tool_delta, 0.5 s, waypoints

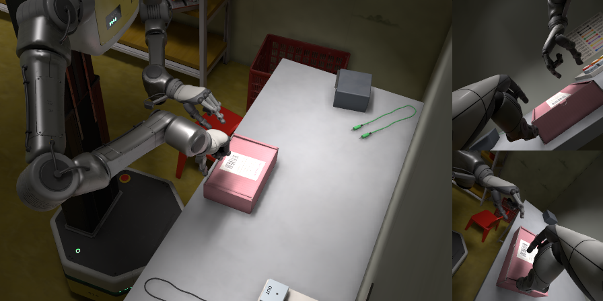R -1 1167 1002, 6 100 -1, 57 -3 82, 38, tips 12 13 134, 16 88 135, 7 47 80, -11 44 71. L 2 1198 1183, 64 66 -40, -57 75 33, 35, tips 13 -16 134, 16 -86 136, 6 -47 80, -11 -43 71. Base. Camera 2152, 2 74 67, 100 -3 0

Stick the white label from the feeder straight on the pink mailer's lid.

R499396478494490529501t500500500i500500500m500500500r500500500 L405475458493517510504t499502500i500498500m500500500r500500500 B500500500
